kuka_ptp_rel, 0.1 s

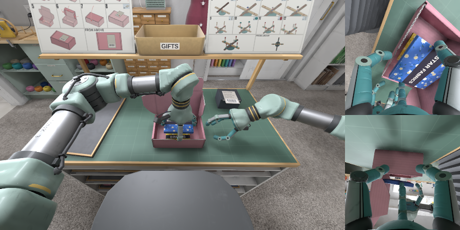R joints 77 63 -91 104 -66 55 32, 467 -185 84, 6 79 -61, -90 32 31, 66, tips 0 -41 146, 36 21 147, -35 20 147. L joints 87 10 -83 102 -133 120 112, 431 -29 111, 0 0 -100, 49 87 0, 111, tips 0 80 146, 30 -17 145, -65 -40 147. Torso joints 253. Base. Head 0 46. Camera 106 -2 545, 69 0 -72, 0 -100 0

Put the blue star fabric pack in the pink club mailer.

R: GRIP(65.9)
L: PTP_REL {A1 -0.66, A2 0.08, A3 -0.22, A4 0.08, A5 -0.53, A6 -0.29, A7 0.09}
L: GRIP(96.2)
